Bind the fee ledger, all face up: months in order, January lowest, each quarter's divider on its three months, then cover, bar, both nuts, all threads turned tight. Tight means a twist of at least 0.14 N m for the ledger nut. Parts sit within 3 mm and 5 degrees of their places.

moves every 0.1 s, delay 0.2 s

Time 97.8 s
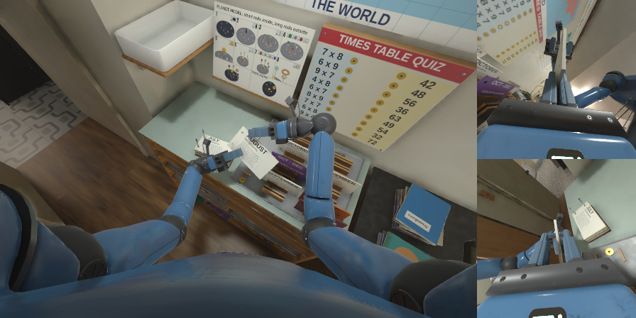C559 R514636360411541520542559568029e560646276 L504652352584446503461436434009e451648279

R510530489509497485500 L465515528477488507500
R510531490509498484500 L464516529477487507500
R510532490509498484500 L464516529477487507500
R510531491509497484500 L464517529477487507500
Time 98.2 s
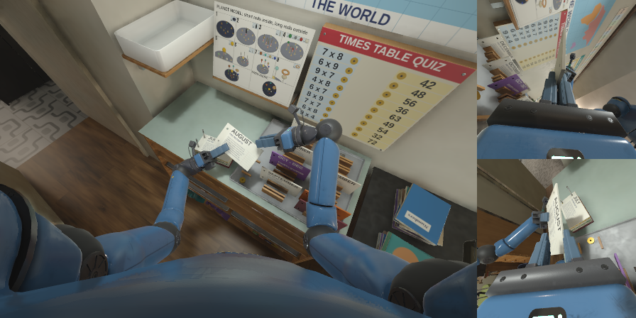C559 R521648356421557523551539577025e560649269 L488660365586461534479414454009e446650271

R511531491509497484500 L464517529477487507500
R510530491509498485500 L467517525479489507500
R509530492508498486500 L473517520482491506500
R507525494506498489500 L482515514488493503500
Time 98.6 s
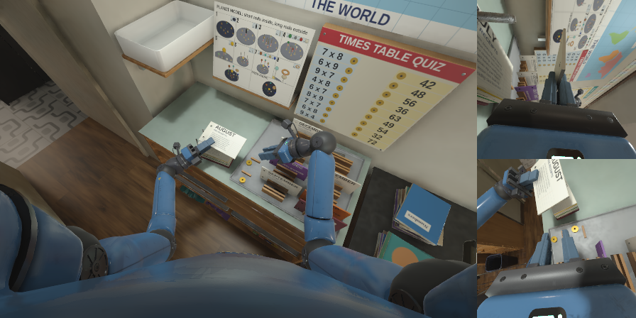C559 R526663352436571530554514583025e558651259 L472668377579487559495401485009e444651269

R504518496503499494500 L491511507495497501500
R502511498501500497500 L497506502498499501500
hold
R500501500 L501500500
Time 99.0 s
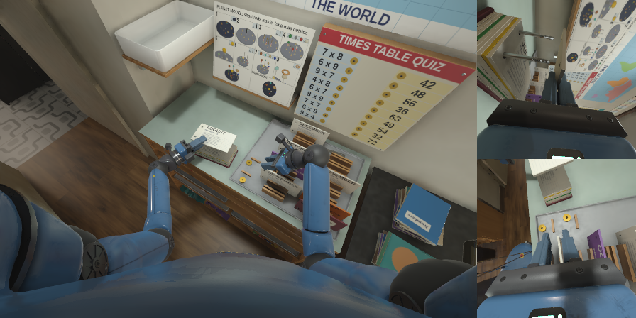C558 R528672349445576534553501584025e557652254 L465673382575499566499400499009e443651270

hold
hold
R500508500 L500502499
R500517500 L500505499501500499500
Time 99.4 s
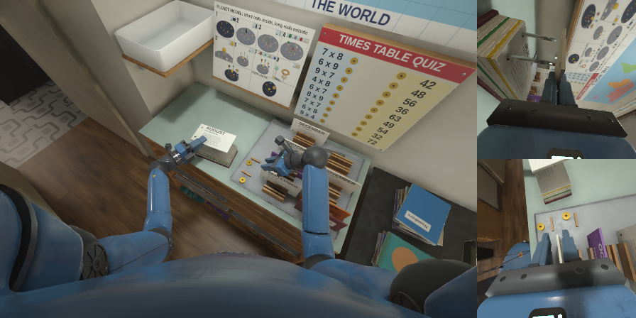C559 R528673349446577534554500584025e557652253 L465674382575500566500400500009e443651270

R500522499 L500506500
R500524499 L500506500
R500519500 L500509500
R500511500 L500511500
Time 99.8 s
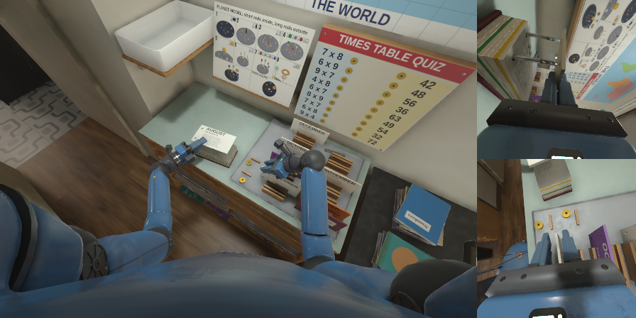C559 R528681349446577534554500584025e557653251 L465676382575499566499400499009e443650271

L500508500
R500501500
hold
R501500499501500500476
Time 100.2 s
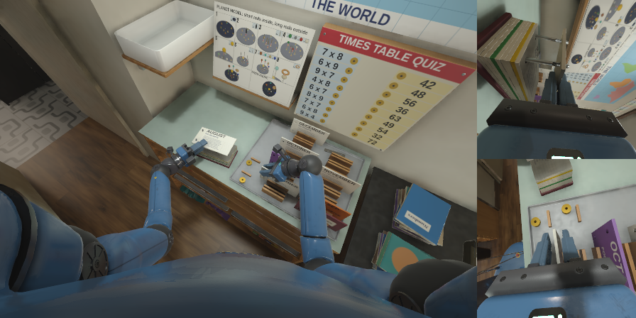C559 R528685349446577534554500584025e557653250 L465680382575499566499400499009e442650272

hold
R500499500500500500500
hold
hold
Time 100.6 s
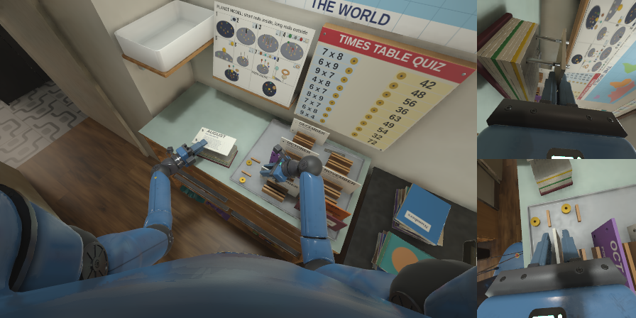C559 R529685349446576535554500584025e557653250 L465680382575499566500400499009e442650272

hold
hold
hold
R500495499 L500504500500500500512
R500489499 L500509500
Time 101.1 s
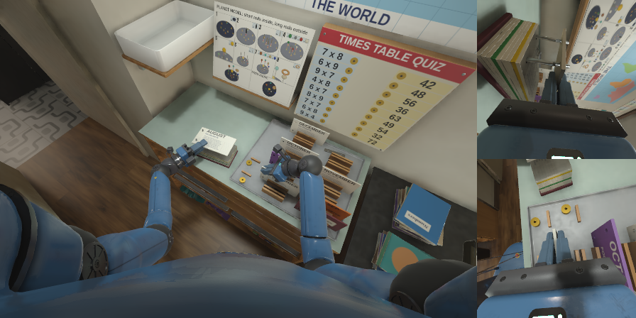C559 R529685349446577535554500584009e557653250 L465680382575499566500400499009e442650272

R500480500 L500510500
R500471501 L500510500
R500466500 L500506499
R500465500 L500502499
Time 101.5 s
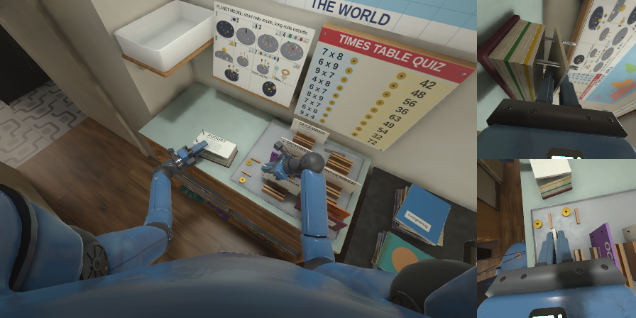C559 R529677349446577535554500584009e557653252 L465684382575499566500400499021e442649275

R500467500
R499469500499500501500
R496472502498500503500 L503499496
R494476504497501506500 L508499490
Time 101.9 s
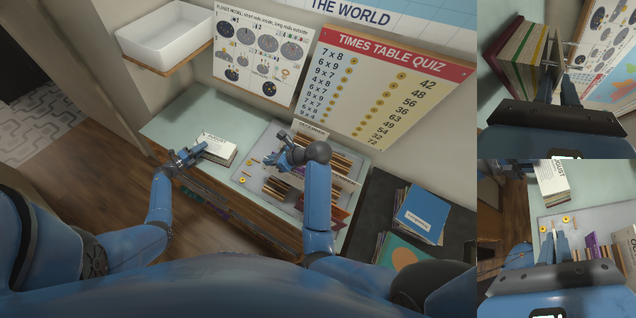C559 R529664349446576535554500584009e557652255 L465685382575499566500400499021e442649275

R491481506495502509500 L517500476
R489483507493502512500 L526498465501501500511
R488485507493502513500 L530493462505503498500
R488485508493502513500 L530486466511506496500
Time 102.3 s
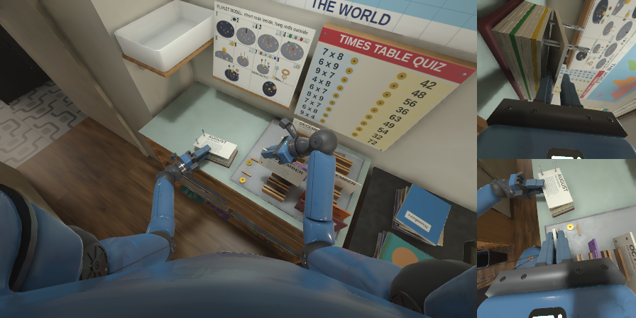C559 R525654351438572531555511583009e558651262 L471685375575500566500400500021e444651268

R487485509493502512500 L528479474518509494500
R487485509493502512500 L525473483523512493500
R487485509493502513500 L522470487525514492500
R488485509493502513500 L521470486525514492500
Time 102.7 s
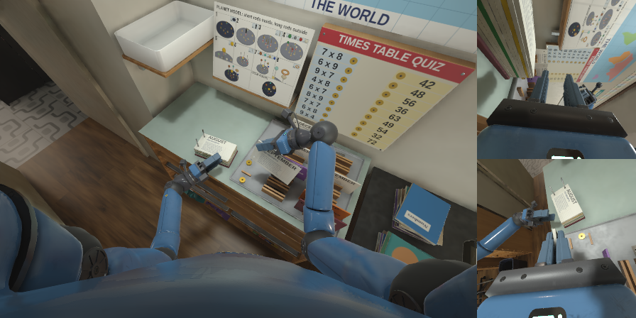C558 R519647356425561525553533578009e559648271 L485676361582478553491404475032e448653260

R488485509493502512500 L522470485526514492500
R488485508493502512500 L522470485526514492500
R489485507493502512500 L522471486524513492500
R489488507494501511500 L523473487520511493500
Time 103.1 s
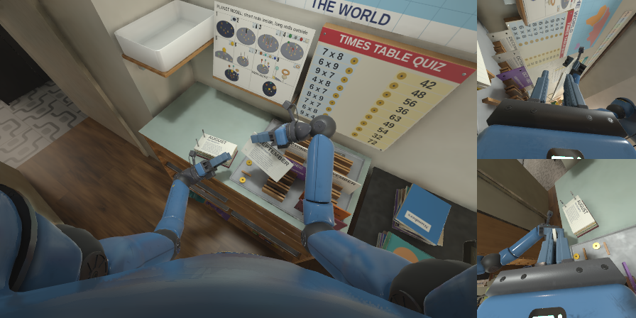C559 R513640360415548522547551572009e559646275 L494663355586453521471422444032e448650273

R489493506497501507500 L525476491514508496500
R490498503498501503500 L525479495507504498500
R493500501 L520483497503502499500
R496500500 L513490498501501500468
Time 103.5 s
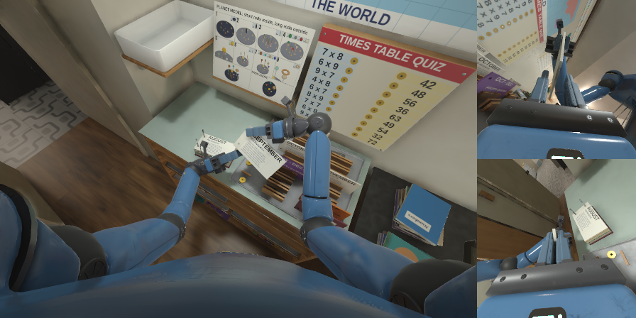C559 R509637362410540520542560568009e559646276 L504653351583445501459438433032e451648280

L506495499
L502499500
R500501500
hold
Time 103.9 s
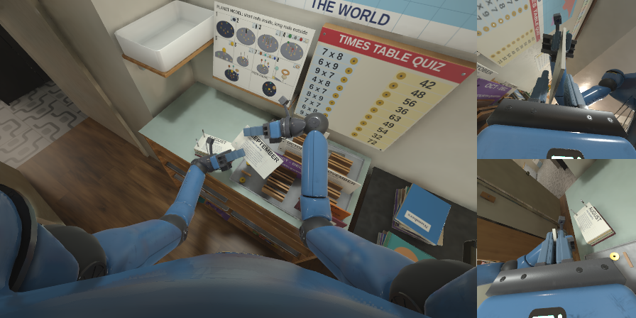C558 R507637362410539520542561567009e558646277 L509649350583444499458439433032e452648279

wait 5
R500500500500500500520
hold
hold
hold
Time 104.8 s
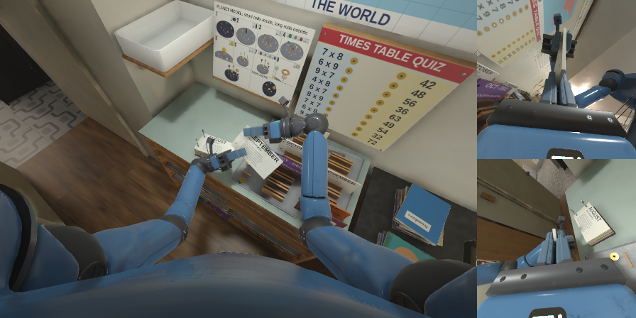C559 R507638362410539520542561567009e558646277 L509650350583444499458439433009e453648279

hold
hold
R503498499 L498501500
R509495498 L495503500
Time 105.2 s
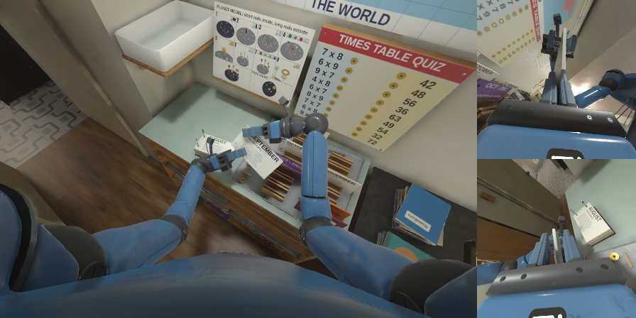C559 R507638362410539520542561567029e558646277 L509649350583444499458439433009e452648279

R519495494501500499500 L490505502498499500500
R530498488503499496500 L483509506495497501500
R538506480506499492500 L476513513490494503500
R542518474509499487500 L470514521484491505500
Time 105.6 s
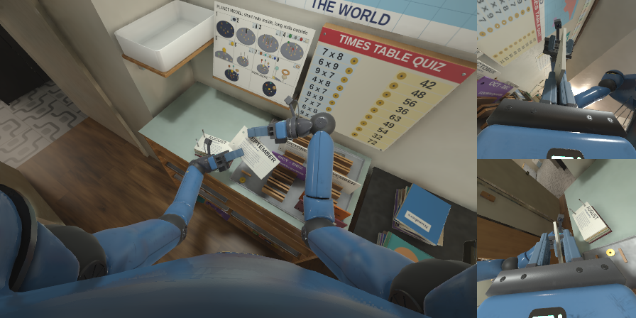C559 R514636360411540521543560568029e559646276 L505651351583445501459437434009e452648279

R544527469510498484496 L467514526479489507500
R544531467511498482500 L465515529477489507500
R545532467512498481500 L464516530477488507500
R545532468512497481500 L464516530477487508500
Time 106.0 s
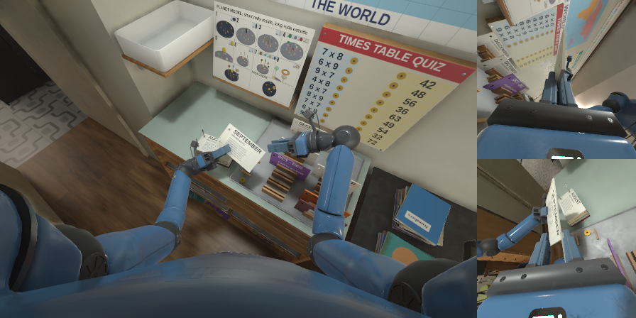C559 R535647347422556527553537577028e563650263 L490659363586458530476416451009e447650273

R545533468512497481500 L464517529477487508500
R546532468512498481500 L464517528477488507500
R544531469512498482500 L467518525479489506500
R539531472511498483500 L473518520483491505500
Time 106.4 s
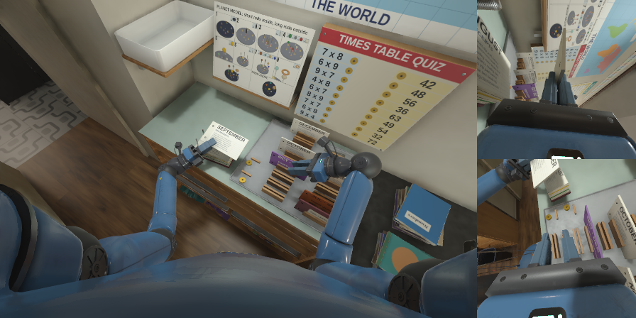C559 R552659335436569535556510582025e561653251 L476666374582480553491403477009e445651270

R530527479508498487500 L482515514488493504500
R518520488504499492500 L491510507494496502500
R508512495502500496500 L497506502498499501500
R503505498
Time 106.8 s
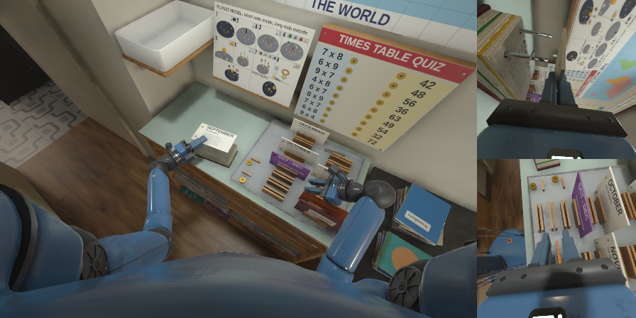C558 R568671324450575544553486583025e555653237 L465673382576499566500400499009e443651270

L501500500
R500500500
hold
hold
R500508500495500503500 L500502500
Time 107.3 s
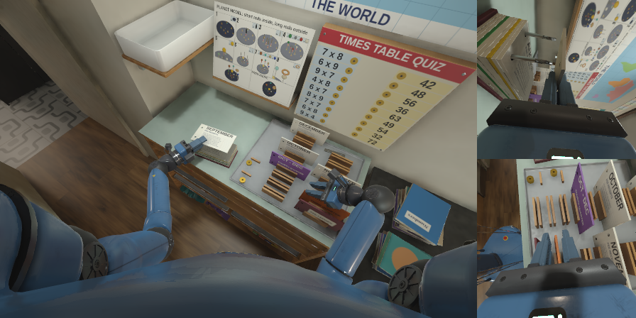C559 R569673323452575545553484583025e553653235 L465674382575500566500400500009e443651270

R500517500491500505500 L500505500
R500523500491500505500 L500506500
R501524500493500504500 L500506500
R501518499496500503500 L500509500
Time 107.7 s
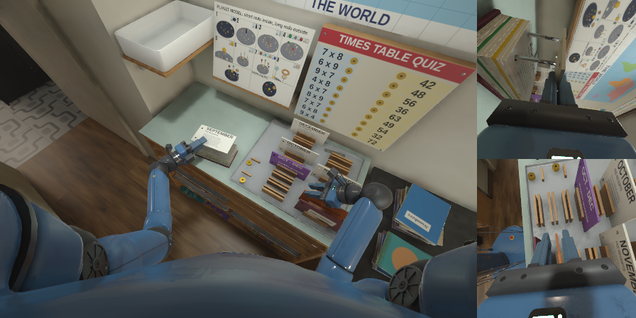C559 R569678324448577538554494584025e554653237 L465676382575500566500400500009e443650271

R500511499 L500511500
L500508499500500499500
R500501500
hold
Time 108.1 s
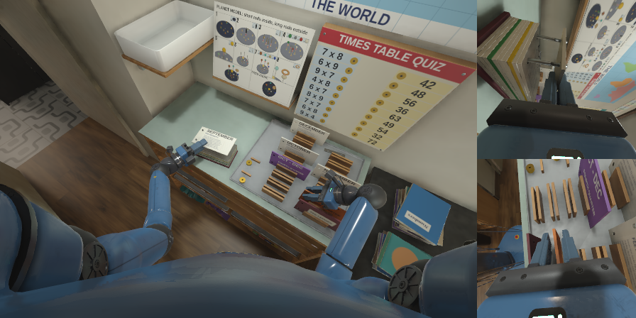C559 R569685323446577534554500584025e556653239 L465680382575500566500400500009e442650272

R500500500500500500476
hold
hold
hold
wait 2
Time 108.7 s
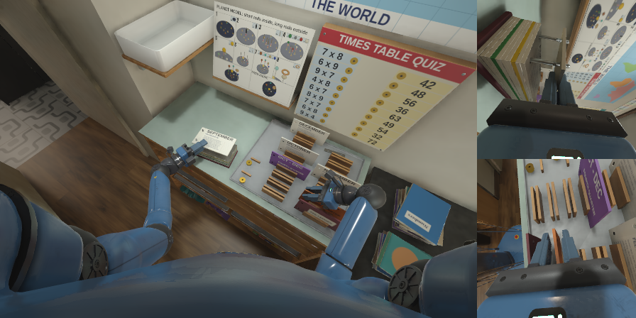C559 R569685324446577534554500584025e556653239 L465680382575499566499400500009e442650273

hold
hold
R500495499501500499500 L500503500500500500512
R500489499 L500507500
R499481498502500499500 L500508500
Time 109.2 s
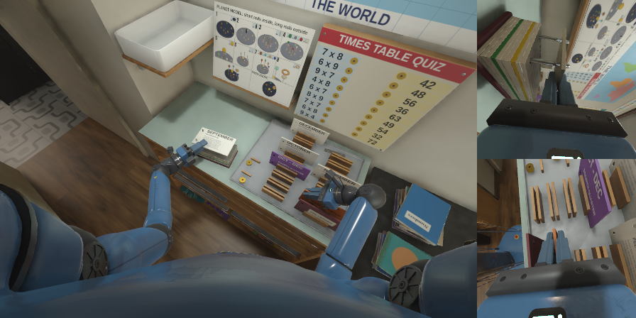C559 R569685324446577534554500584009e556653239 L465680382575499566499400500009e442650273

R498476498503500498500 L500507500
R498474497504500497500 L500504500
R498473497505500497500
R497469496507500496500
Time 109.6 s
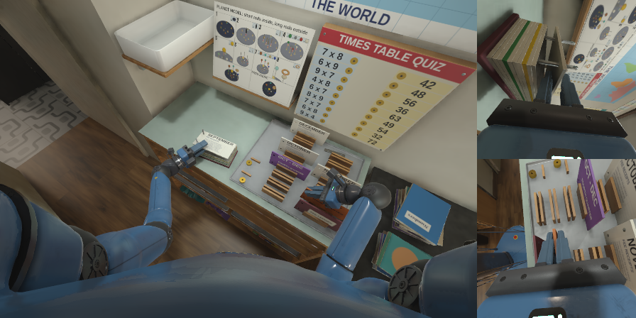C559 R569676323448577538554495584009e555653237 L465684382575499566499400500021e442649275

R495465496507500496500 L500499499
R488467502504500500500 L503500495
R480472510500500504500 L507500490
R471478518495500509500 L517500477
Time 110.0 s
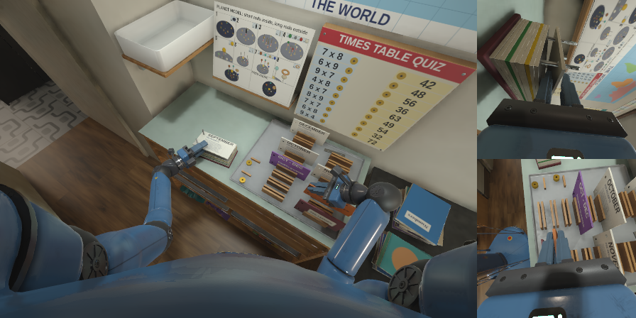C559 R567664321452576544554485583009e553653236 L465684382575499566499400500021e442649275

R465482525492501513500 L526498465502500500511
R462485528490501515500 L530493462506503498500
R461485528490502516500 L530487466511506496500
R460485529490502516500 L528480475517509494500
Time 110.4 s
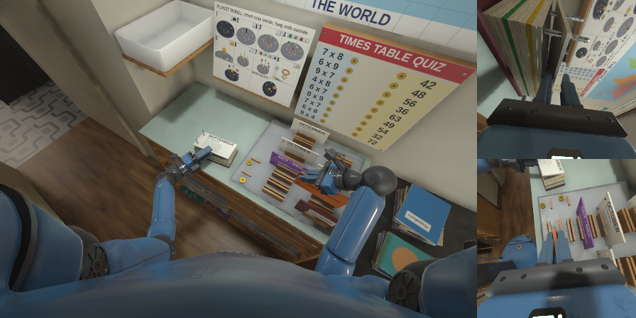C559 R553653330442571539556500583009e560653247 L474683370576498565499400498021e447653259

R460485529489501516500 L524474483522512493500
R461485530489501515500 L522471487525513492500
R461484531489502515500 L522471487526514491500
R461484530490502516500 L522472486526514492500
